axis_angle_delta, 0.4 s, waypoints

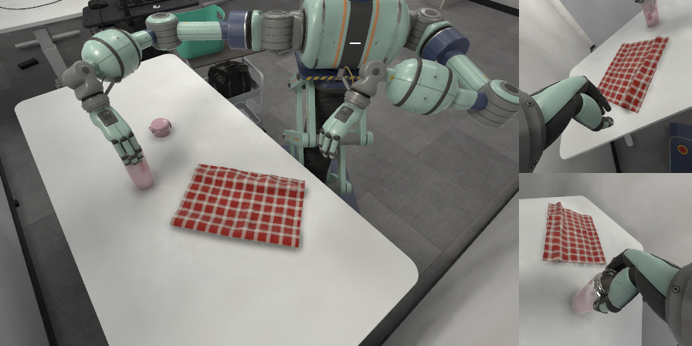R 366 -653 141, 0 0 -100, 77 64 0, 54, tips 15 13 125, 21 82 125, 4 82 126, -13 76 122. L 391 -100 155, 3 6 -100, -65 76 2, 12, tips 15 -33 125, 21 -61 126, 4 -61 125, -12 -61 122. Camera 960 -335 740, -64 5 -77, 5 100 2

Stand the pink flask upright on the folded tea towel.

right position: 0.5 1.7 3.8; gripper: 4.0; thumb: 0.2 3.3 -0.7; index: -0.1 -2.0 -0.3; middle: 0.1 -1.4 -0.3; ring: 0.0 0.0 0.0
left position: 0.0 0.0 0.0; gripper: 1.3; thumb: 0.0 0.0 0.0; index: 0.0 0.0 0.0; ring: 0.0 -0.1 0.0
